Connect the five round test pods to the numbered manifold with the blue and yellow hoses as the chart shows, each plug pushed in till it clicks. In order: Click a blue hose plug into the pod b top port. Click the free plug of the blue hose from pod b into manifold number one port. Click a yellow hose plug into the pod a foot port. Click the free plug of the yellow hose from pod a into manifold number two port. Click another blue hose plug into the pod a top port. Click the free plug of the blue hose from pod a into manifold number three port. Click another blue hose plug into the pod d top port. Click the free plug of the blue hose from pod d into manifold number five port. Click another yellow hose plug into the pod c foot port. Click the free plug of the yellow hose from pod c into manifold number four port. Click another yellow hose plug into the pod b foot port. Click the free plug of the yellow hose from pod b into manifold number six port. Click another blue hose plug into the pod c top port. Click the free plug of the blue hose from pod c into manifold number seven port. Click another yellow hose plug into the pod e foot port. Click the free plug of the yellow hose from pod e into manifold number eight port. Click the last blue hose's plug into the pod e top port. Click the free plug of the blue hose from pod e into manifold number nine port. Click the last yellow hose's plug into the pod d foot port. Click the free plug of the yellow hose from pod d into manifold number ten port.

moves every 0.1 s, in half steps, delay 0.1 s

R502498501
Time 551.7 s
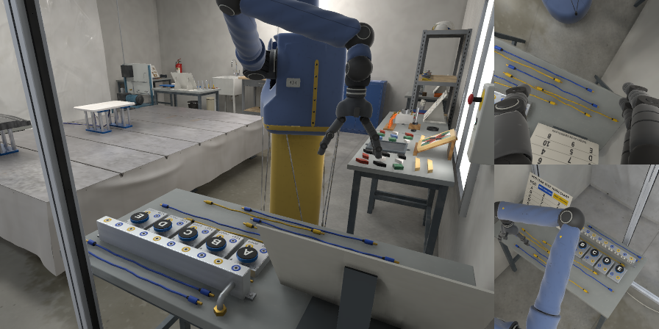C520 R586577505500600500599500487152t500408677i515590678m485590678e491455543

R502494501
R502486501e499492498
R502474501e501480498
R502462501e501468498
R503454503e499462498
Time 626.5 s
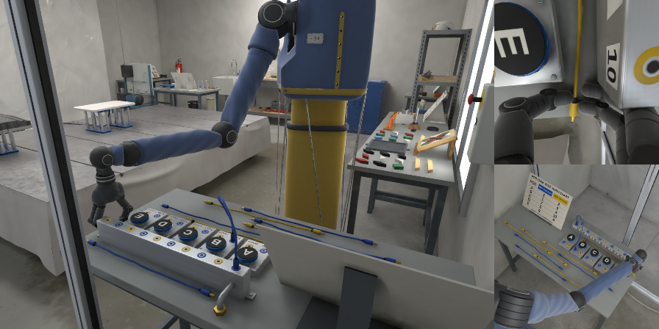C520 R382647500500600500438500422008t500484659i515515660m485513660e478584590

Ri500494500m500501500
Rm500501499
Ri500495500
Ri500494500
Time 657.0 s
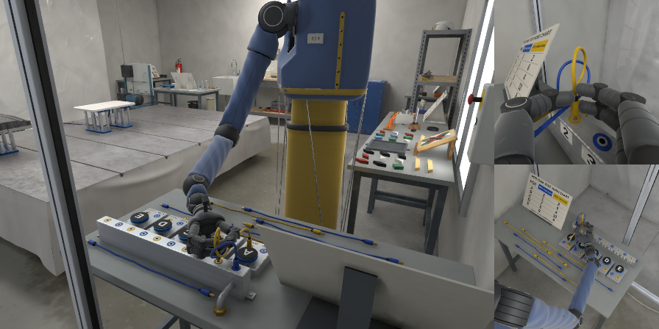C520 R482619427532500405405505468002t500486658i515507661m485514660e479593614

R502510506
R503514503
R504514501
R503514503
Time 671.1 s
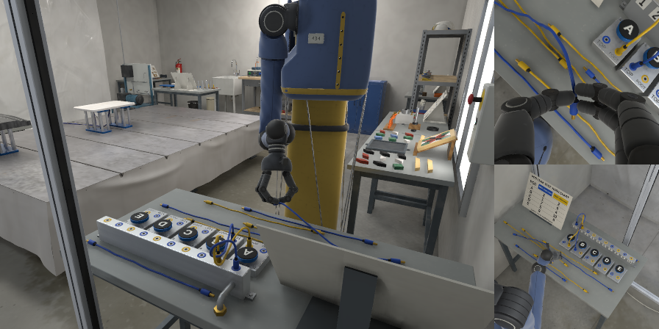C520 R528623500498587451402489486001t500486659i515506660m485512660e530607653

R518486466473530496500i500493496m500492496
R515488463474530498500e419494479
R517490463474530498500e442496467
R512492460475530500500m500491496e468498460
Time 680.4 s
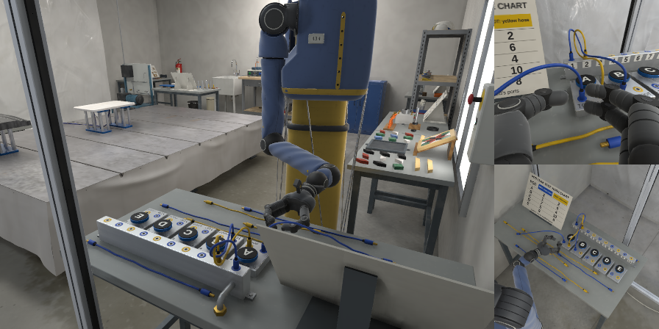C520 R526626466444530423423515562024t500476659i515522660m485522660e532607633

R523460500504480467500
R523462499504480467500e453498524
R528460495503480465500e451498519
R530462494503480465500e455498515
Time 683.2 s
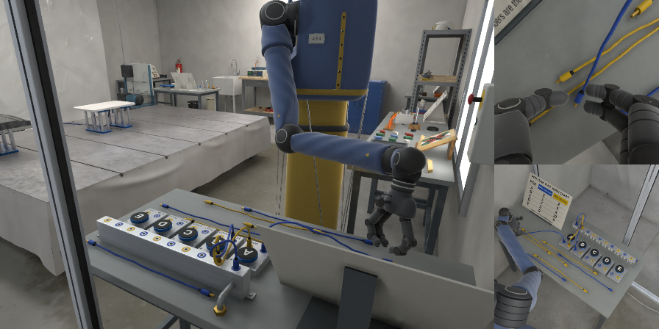C520 R602635447482597482467511594024t500476659i515522660m485522660e545582562

hold
hold
R502508506500514500500
R501520510499526498500e522490490
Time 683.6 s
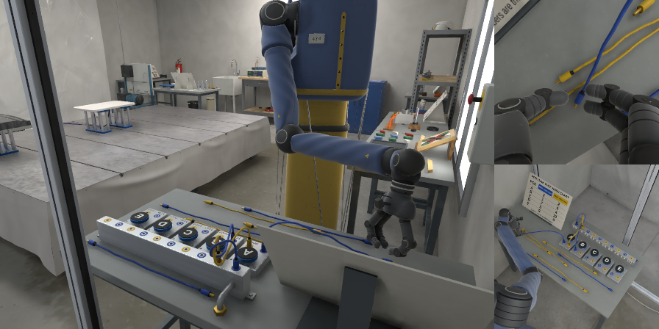C520 R602635447482597482470511595024t500476659i515522660m485522660e546582562

R502524512499530498500e531486485
R503524509500528500500e533486487
R500528506501518502500e533492497
R499534503e533502510
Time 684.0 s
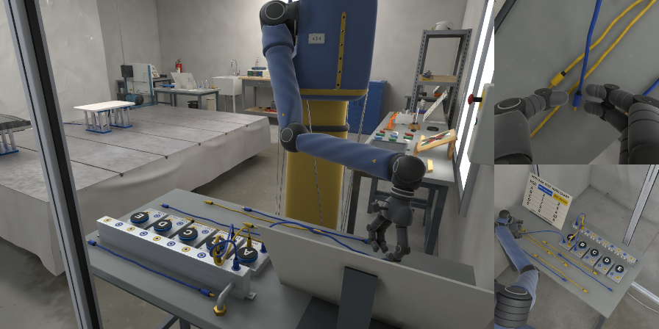C520 R602642449480597486488512599024t500476659i515522660m485522660e551580561

R498528501
R498518501500500500500
R498506501
hold
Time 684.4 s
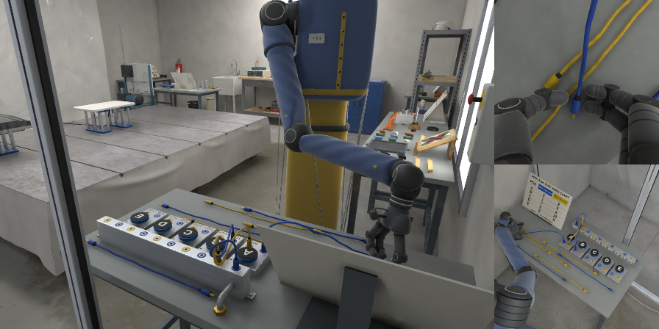C520 R601646449480597486488511599024t500476659i515522660m485522660e554581563

hold
hold
Rt500505500i500495500m500495500
hold
Rm500495500
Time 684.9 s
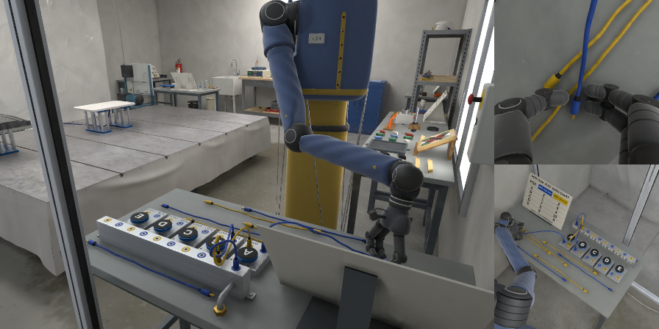C520 R601646449480597486488512599018t500479659i515519660m485519660e554581563

Rt500503500i500495500m500495500
Rt500503500i500495500m500495500
Rt500503500m500495500
Rt500504500i500495500m500495500
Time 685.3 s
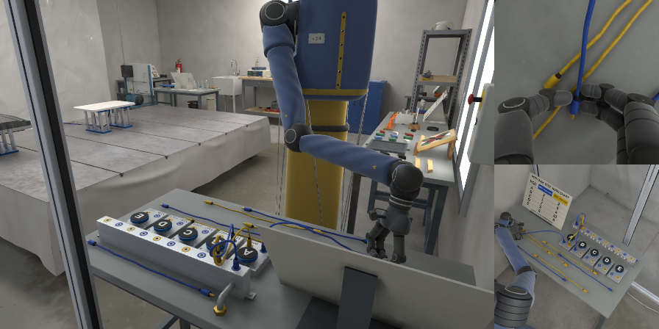C520 R601646449480597486488512599010t500482659i515514660m485514660e554581563

Rt500499499i500495500m500501500
Ri500495500m500501499
Ri500494499m500501499
Ri500494500
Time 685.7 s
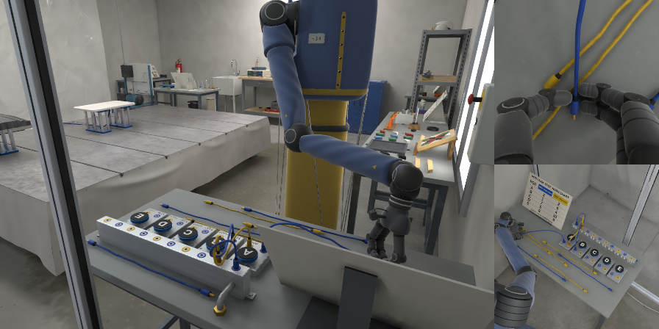C520 R601646449480597486488512599009t500481659i515510660m485515660e554581563

Ri500495500
Ri500495500
Rt500504499i500499498m500498499
Rt500506498i500498497m500496498
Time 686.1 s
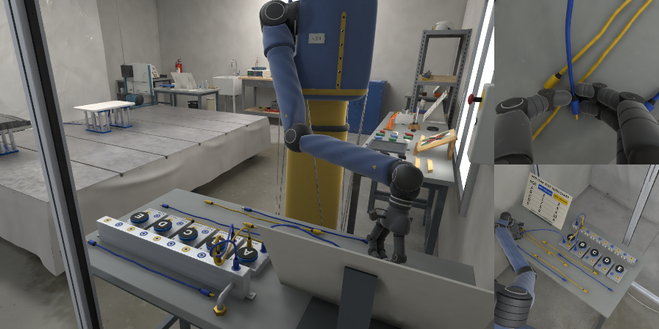C520 R601646449480597486488512599007t500481658i515505661m485515660e554581563

hold
R499490503i500497498
R494476502498498501500m500496499
R486454503494492502500
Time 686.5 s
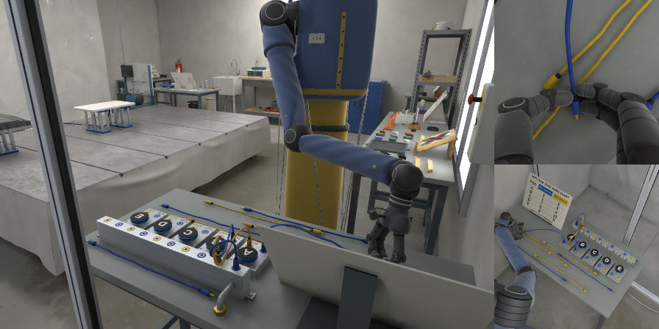C520 R601645449480597486488512599005t500483658i515507660m485515660e552581562

R477436506491480505500t500504498
R468426511488472508500t500505498i500496498m500495498
R462424513484468510500t500506497i500495497m500494497
R455424517484466510500t500507497i500494497
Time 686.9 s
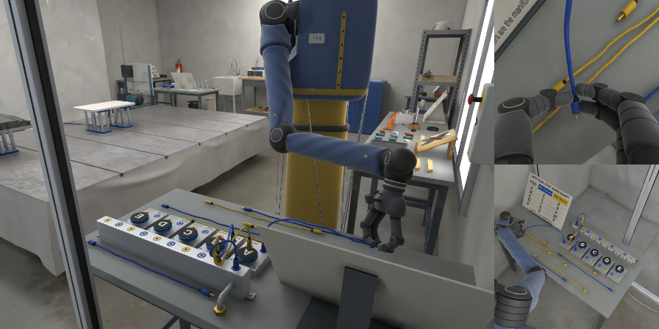C520 R595631450479594473470520593005t500483658i515506660m485514660e533581560

R450426521483466512500t500508497m500493497
R446432527483466512500t500509496i500493497
R439438531482468510500m500492496
R432442536482468510500i500493496
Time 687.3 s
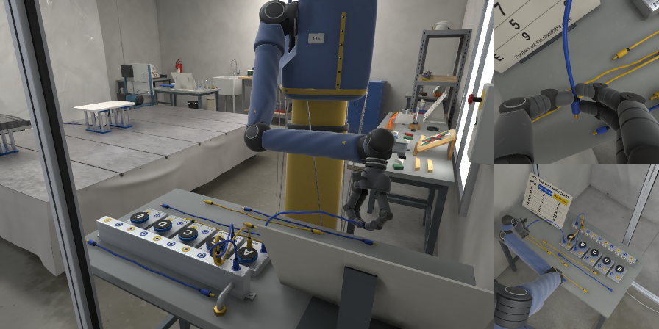C520 R583617455480588457447528580003t500484658i515506660m485515661e508579563

R425452540480468511500i500493496m500491496
R426460542480470509500
R433470540481474506500
R438476536483478506500
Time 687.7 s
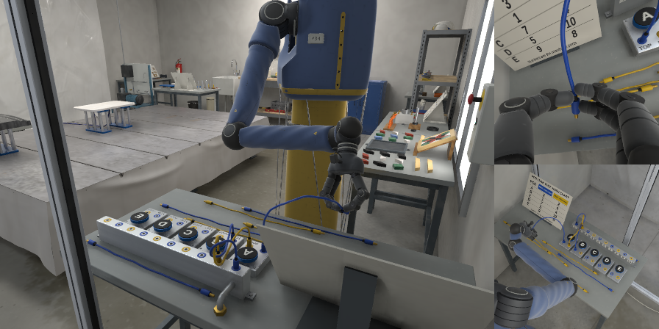C520 R568609463486580442430534563003t500484658i515506660m485514661e488583578

R443480532485482505500i500493496
R449482530484484503500e513564643
R451484529484484503500e527562654
R451484529484484503500e536554655
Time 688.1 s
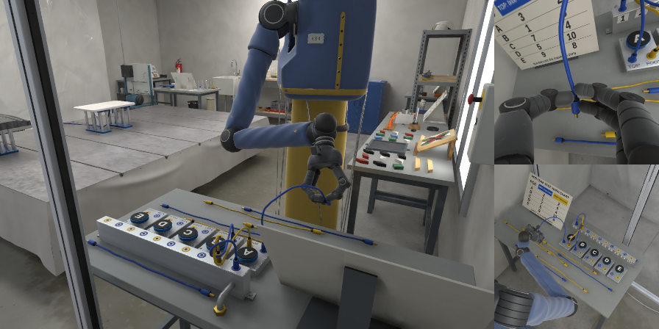C520 R558605468493574433422538550003t500484658i515505660m485514661e489595605

R450482527484486501500e553548651
R452484527485488499500e575546648
R455486528485488499500e591538636
R455488528485486501500
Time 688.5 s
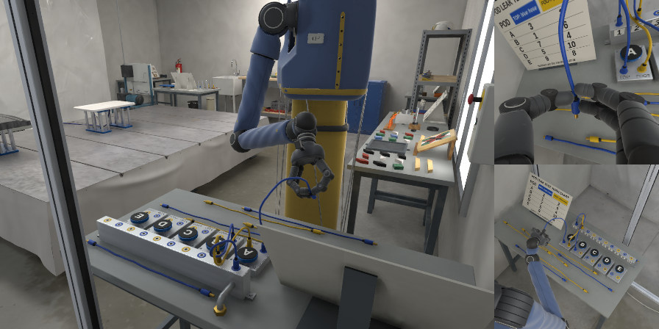C520 R548601473500568426418542539003t500484658i515505660m485514661e502603633

R451488529484486501500e574518606
R444486534483486499500e544508591
R440484535482486498500e505498577
R434482537480484498500e466488567
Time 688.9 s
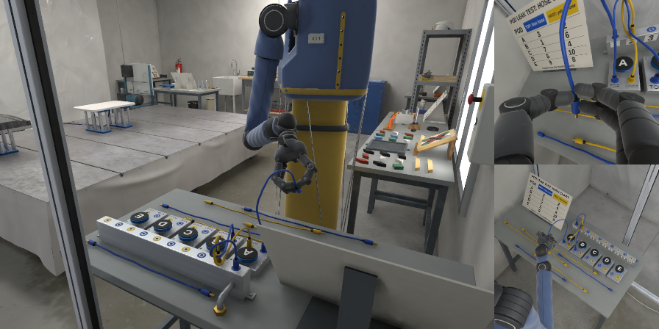C520 R536598479508559420415546525003t500484658i515505660m485514661e511605652

R421482540476482498500e418476570
R405482543474480498500
R399482539474480498500
R394486530474482498500
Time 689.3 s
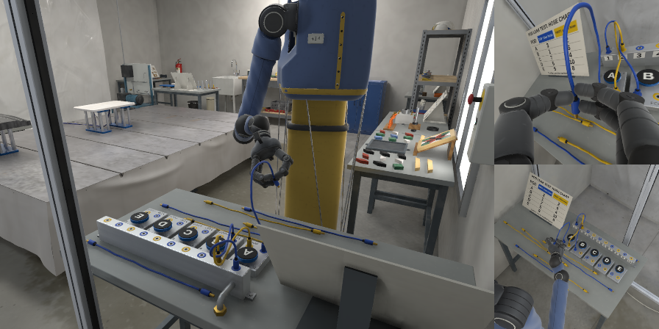C520 R518595487519545413413549506003t500484658i515505660m485514661e493599667

R392494518475484500500
R390500506475488502500
R389504496477492506500
R392508488478496510500
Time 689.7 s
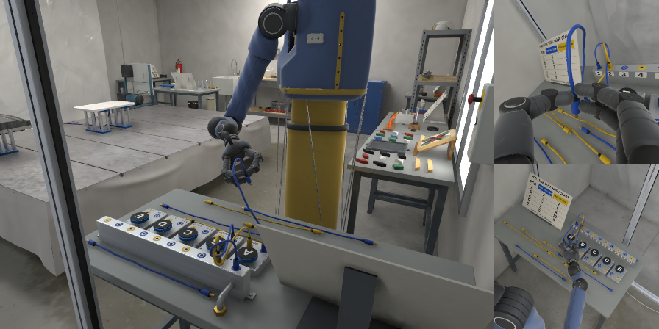C520 R495594489527530409413548490003t500484658i515505660m485514661e479592674

R397514478479498512500
R405518463479502513500
R419524443482506517500
R443528424486510520500e502514436
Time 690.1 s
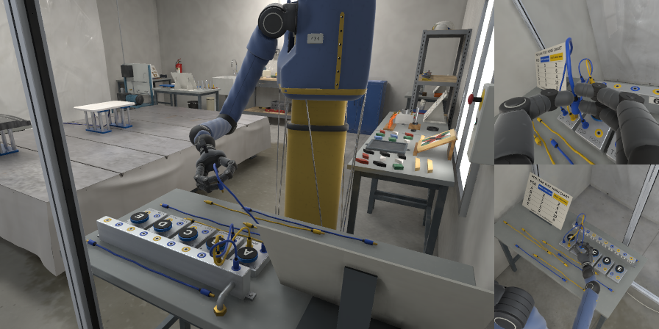C520 R475598480525519405409537483003t500484658i515505660m485514661e475591669

R473532408486512522500
R498532399487514525500
R509532396488518527500
R509532396488520527500
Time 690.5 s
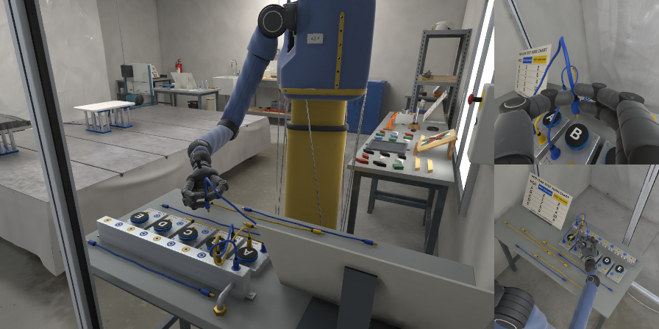C520 R471605460514513402403520489003t500484658i515505660m485514661e481597652

R508532398488522527500
R506528405490520527500e549516409
R503524416492516520500e536508418
R503516435496510512500
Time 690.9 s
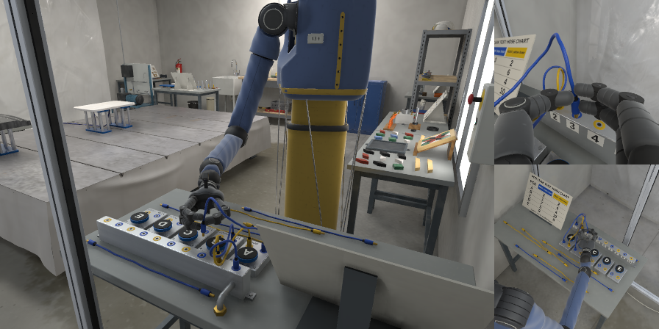C520 R470612440501506400400502499003t500484658i515505660m485514661e490600634

R504510456
R504504473
hold
R503496497500502500500
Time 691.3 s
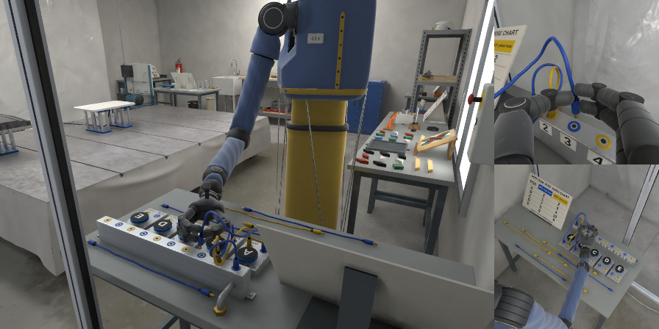C520 R471614433499505400400500501003t500484658i515505660m485514661e492600627

hold
hold
R502502506504500494500
R501508510509502490500
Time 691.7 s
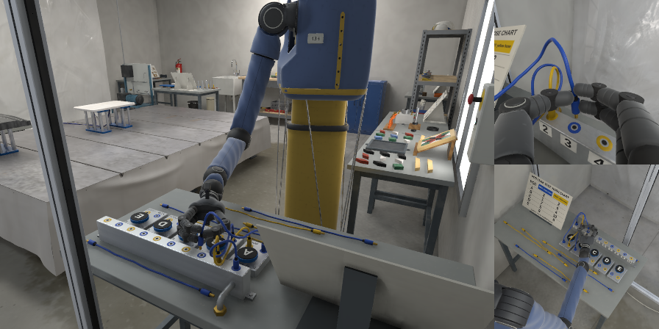C520 R471614433498506400400502502002t500484659i515504659m485514661e493600628

R502510512511502488500
R501508510509502489500
R501506504506500492500
R503504497
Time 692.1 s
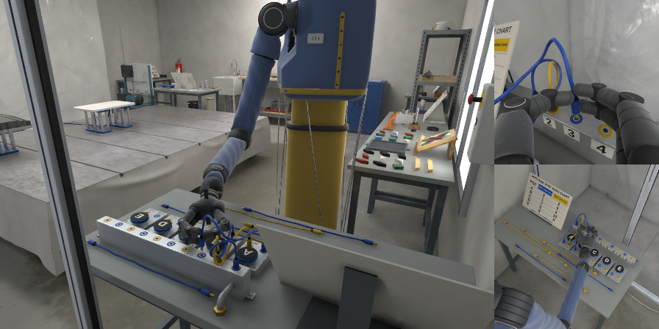C520 R470617435498513401400509503002t500484659i515504659m485514661e494601629

R502504493
R503504495
R501504497
R501504497
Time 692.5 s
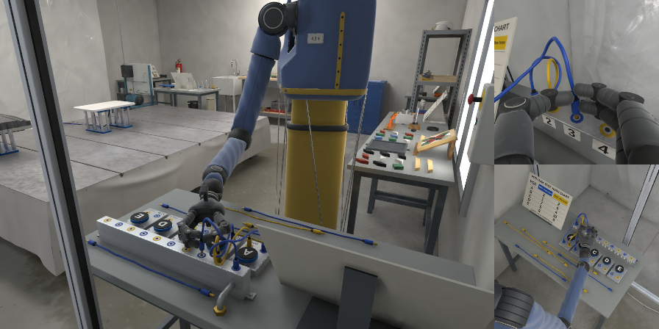C520 R470618434498513401401510503002t500484659i515504659m485514661e494601627

R502506499
R503506501t500509495i500494497
hold
hold
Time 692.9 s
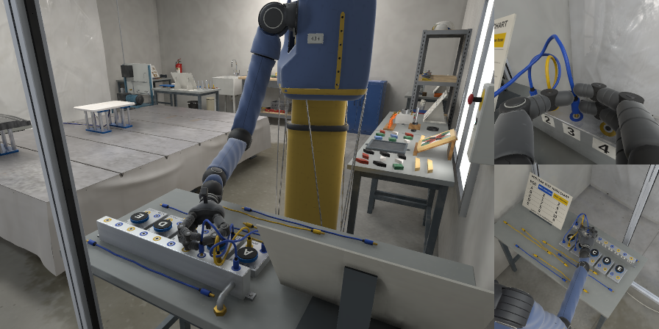C520 R470620433498513401401510503002t500484659i515504659m485514661e494601627

hold
R501506504
R501510504
R501514502
R502516499
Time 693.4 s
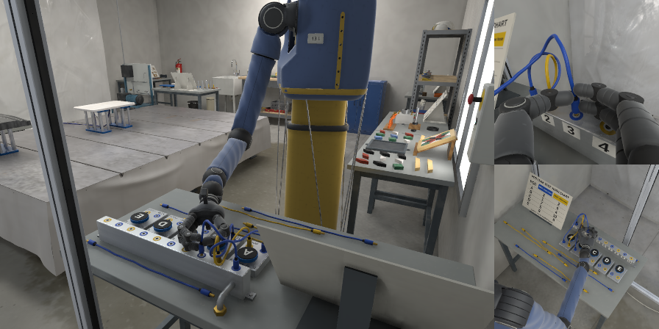C520 R470621434498513401401510503002t500484659i515504659m485514661e494601626

R503514501
R502518506
R502520506
R503524501
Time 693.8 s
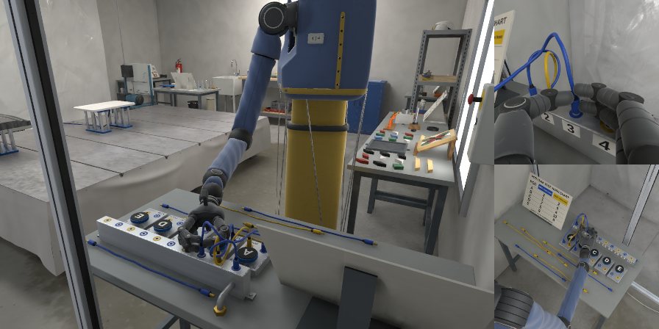C520 R470622434498512401401510503002t500484659i515504659m485514661e495601626

R502518499
hold
R503508503
R503498503
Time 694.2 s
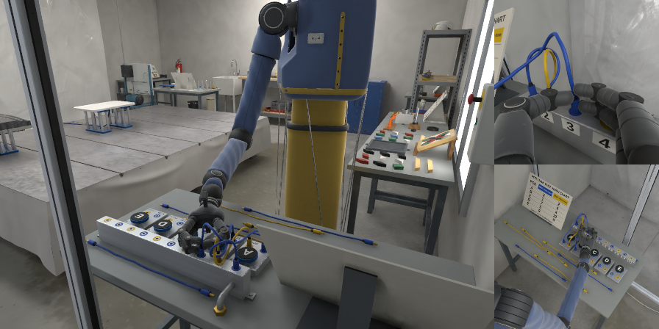C520 R470623433498512401401510503002t500484659i515504659m485514660e495601626

R503496501
R503494501
R503498503
R503500503
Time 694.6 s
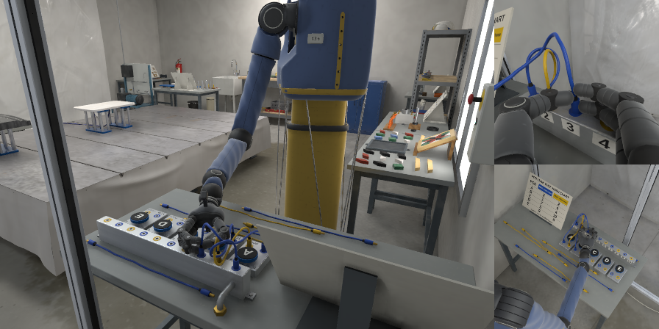C520 R470622433498513401401510503002t500484659i515504659m485514660e495601626

hold
hold
Rt500507496i500497498m500494497
Rt500495501i500512503m500506501
Rt500482504i500526506m500517504
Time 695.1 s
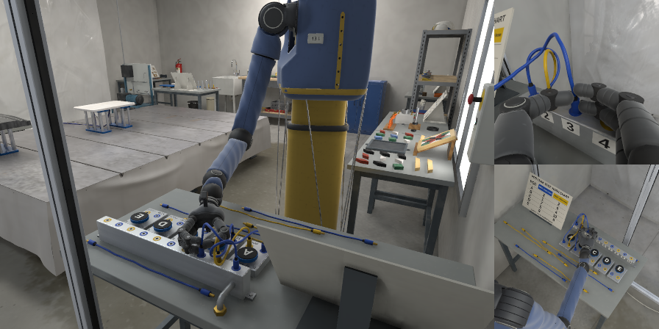C520 R470623433498513401401510503004t500483659i515506659m485514661e495601626

Rt500478504m500517504
Rt500480504i500524504m500520504
Rt500490502i500514501m500518502
Rt500497501m500516501
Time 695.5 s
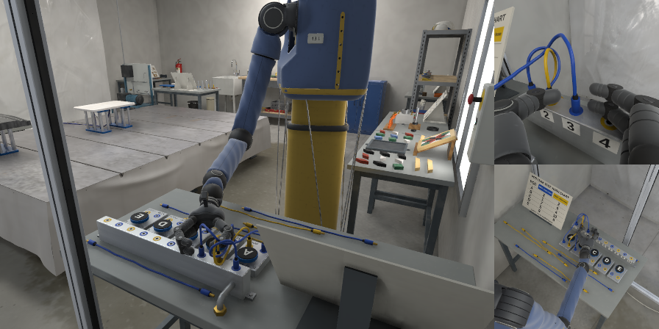C520 R470623433498513401400509503051t500461664i515534665m485535665e495601626

Rm500512500
R501498504
hold
R502498506m500502500
